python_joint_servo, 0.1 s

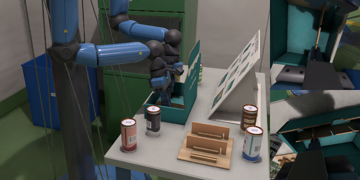R joints -35 -13 103 -8 -78 -144, 361 -61 895, 26 0 -97, 1 100 0, 2. L joints -21 -13 103 9 -87 -69, 336 77 894, 0 -18 -98, -100 0 0, 7. Torso joints 845. Base. Camera 626 -1092 1447, -33 85 -42, 94 35 -2
right.servo_j([-0.604, -0.226, 1.800, -0.148, -1.362, -2.515])
right.gripper.move(0.002)
left.servo_j([-0.372, -0.221, 1.804, 0.164, -1.518, -1.198])
left.gripper.move(0.007)
torso.move(0.845)
base.move(0.000, 0.000, 0.000)

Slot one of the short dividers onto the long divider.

right.servo_j([-0.604, -0.227, 1.799, -0.148, -1.360, -2.515])
right.gripper.move(0.020)
left.gripper.move(0.019)
